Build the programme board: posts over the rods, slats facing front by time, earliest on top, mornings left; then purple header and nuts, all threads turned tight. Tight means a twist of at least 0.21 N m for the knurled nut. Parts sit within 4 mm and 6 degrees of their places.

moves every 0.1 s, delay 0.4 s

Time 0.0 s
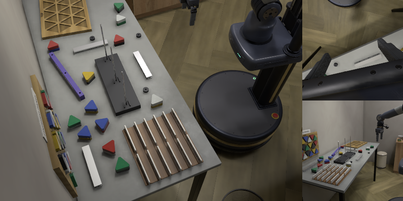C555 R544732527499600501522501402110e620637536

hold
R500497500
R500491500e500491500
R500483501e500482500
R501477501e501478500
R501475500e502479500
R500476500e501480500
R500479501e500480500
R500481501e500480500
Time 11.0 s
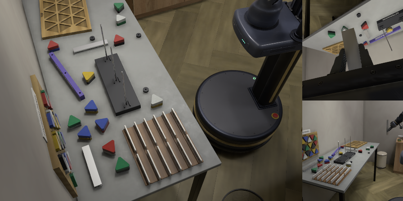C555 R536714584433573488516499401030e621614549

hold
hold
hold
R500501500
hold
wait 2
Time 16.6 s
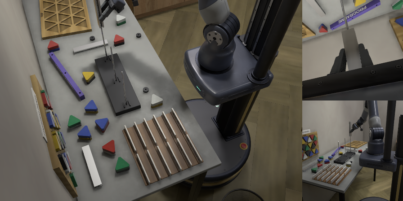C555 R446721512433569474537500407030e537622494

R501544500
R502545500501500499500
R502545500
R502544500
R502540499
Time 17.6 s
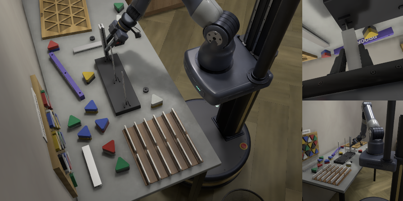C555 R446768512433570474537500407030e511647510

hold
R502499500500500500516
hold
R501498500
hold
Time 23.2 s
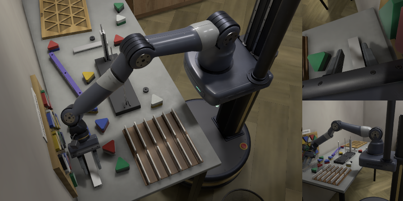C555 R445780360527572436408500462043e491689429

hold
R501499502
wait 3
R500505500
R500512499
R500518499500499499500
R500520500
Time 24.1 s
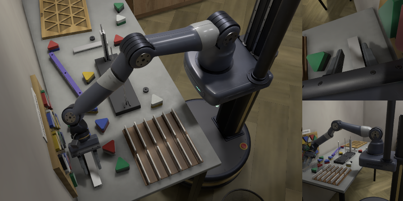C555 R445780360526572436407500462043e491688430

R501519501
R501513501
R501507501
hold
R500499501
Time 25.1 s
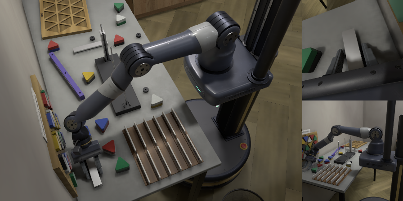C555 R445791360527572436408501461043e490699429

hold
hold
R500488500
R501476500
R503463501501498501500
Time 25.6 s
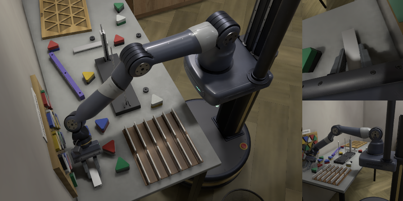C555 R445791360527572436408500461029e490699429

R506459504503496502500
R511464506507493503500
R516475507510489504500
R519480507511487506500
R519482508511487507500
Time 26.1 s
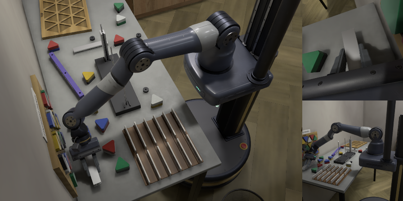C555 R445783360527572436408500461029e491691429

R520481509511487508500
R520481509510487508500
R519481508510486509500
R518482508510486509500
R518481508510487510500
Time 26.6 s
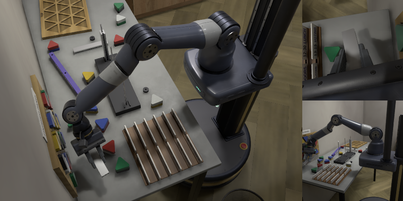C555 R453769363530584455417500444029e497674426

R518481509509487510500
R518480508508487510500
R517481508507487511500
R517480508507487511500
R516480508507487511500
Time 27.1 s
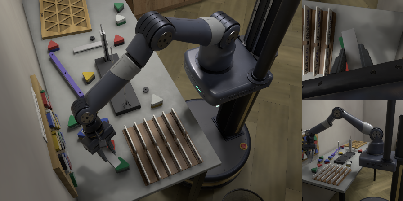C555 R463760367523595479433500425029e507659423

R516480507506487512500
R516480506505487512500
R517479506505487512500
R516480507504487513500
R516479506503487513500
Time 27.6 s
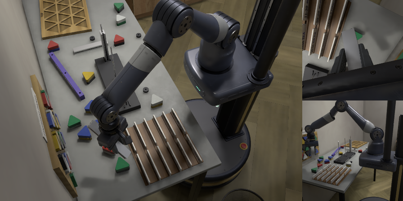C555 R472749371506600497454500411029e520646422

R516479506503487513500
R516479506503487513500
R516479505502487514500
R516479505501488513500
R516479504500488513500
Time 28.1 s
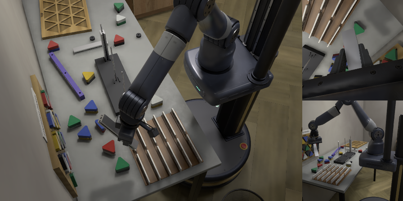C555 R481739373482598504477499403029e535633426

R516478504499487513500
R516478504499487513500
R516479504498487513500
R516479504498487513500
R517478503497487513500
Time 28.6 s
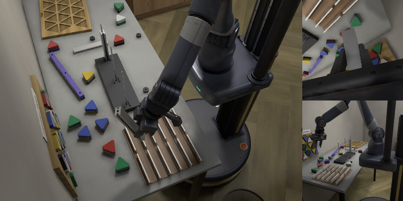C555 R490728375458591499501500400029e548624433

R516479502496488512500
R513483502497491509500
R509488502498493506500
R504494502499496504500
hold
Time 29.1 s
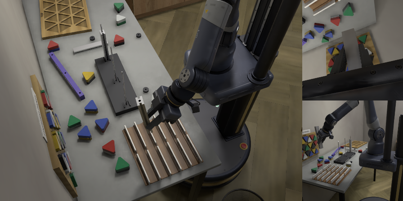C555 R499717376439577483526500403029e560617445

R500499501
hold
R500499501499500500500
B499496500
B498488500
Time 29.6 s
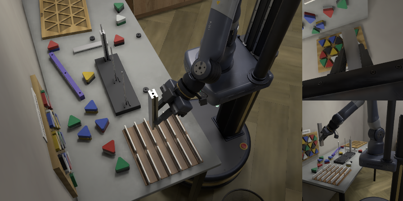C555 R503712376433570474537500407029e563615451

B497479500
B497470500
B496463500
B494456500
B493450500
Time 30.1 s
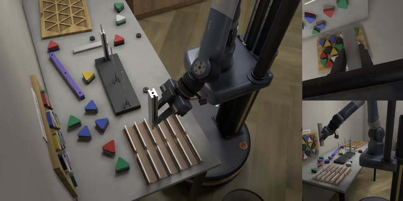C555 R503712378433569474537500407029e563615454

B493444500
B493439500
B492435500
B491432500
B491429500
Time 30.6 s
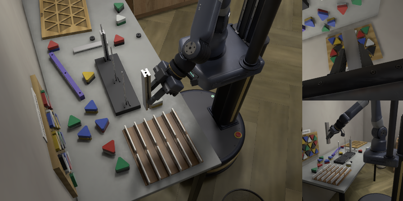C555 R497712399433569474537500407029e557615474

B492430500
B492432500
B491432500
B491436500
B492439500
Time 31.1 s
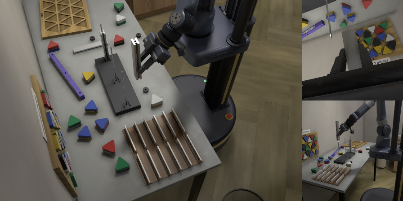C555 R488712434433569473537500407029e548615509

B493443500
B494449500
B494454500
B495463500
B497471500
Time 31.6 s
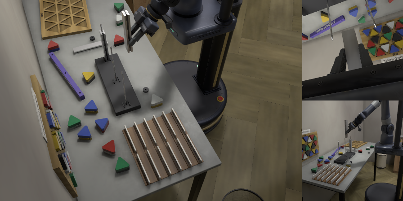C555 R478712469433569473537500407029e539615544

B498479500
B498486500
hold
hold
hold
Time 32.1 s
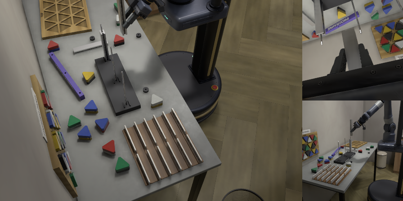C555 R472712491433569473537500407029e533615566

hold
hold
R495500494
R489501485
R482502474
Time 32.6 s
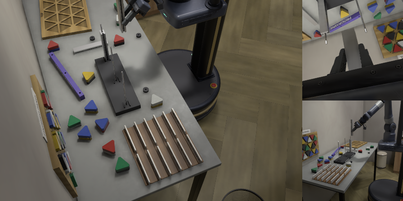C555 R471712494433569474537500407029e532615569

R477502467
R478504469
R482506475499500500500
R490508486
R496509495
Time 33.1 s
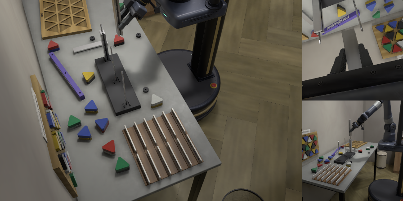C555 R467712488433570474537500407029e529617563

R500508500
R501506502
R501503502
hold
hold
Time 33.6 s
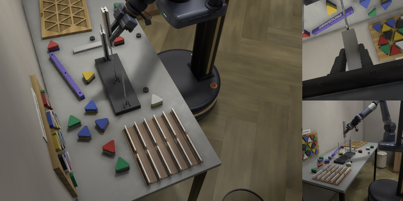C555 R459717476433570473536499407029e523622552

R500499501
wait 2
R500508502
R500520502
R500532501
R501540501
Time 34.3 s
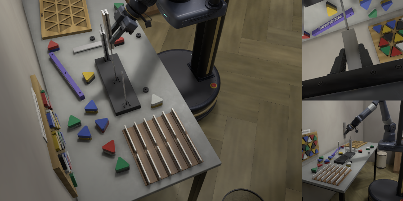C555 R459719476433570473536499407029e523623551

R501544502
R501544502
R500545502
R500545501
R500545502
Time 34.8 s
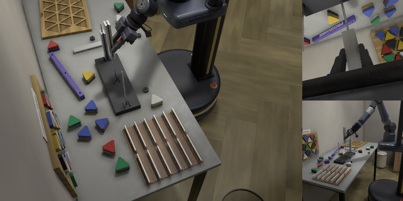C555 R459734476433569473536499407029e520628543

R501543502
R501539502
R501534502
R500525502
R500516502
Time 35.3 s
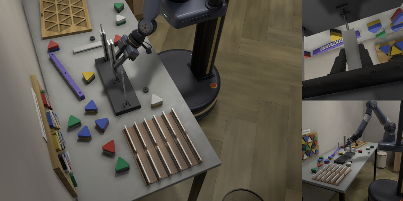C555 R459760476433570473537500407029e513641528

R501506502
hold
hold
R501499501500501499516
hold
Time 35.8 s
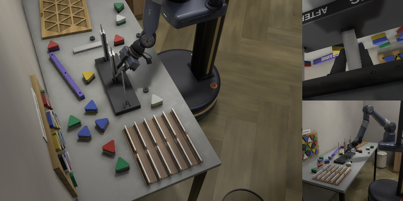C555 R459774476433569473537500407029e510654519

R500498501499500500500
hold
hold
hold
R502497502
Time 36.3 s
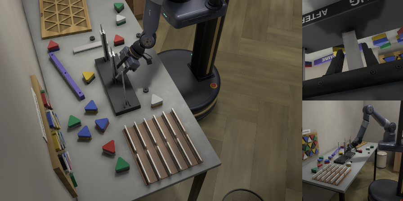C555 R459775476433570474536500407045e510654518

R507491504
R514484508500500499500
R523477517502500497500
R529473526503500493500
R527475534504500488500
R524480541506500484500
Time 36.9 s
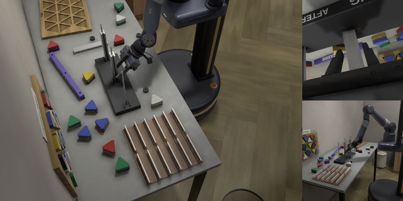C555 R460773477433570473536499407045e511653519

R519484543507500483500
R516486542507500483500
R510489541507500484500
R505492540506500484497
R498497539506500485500
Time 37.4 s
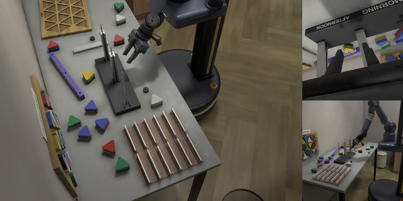C555 R474761491446581478536499407045e517635533

R491500540506500485500
R486502540506500484500
R479505542506500483500
R474509540506499483500
R469513535507499483500
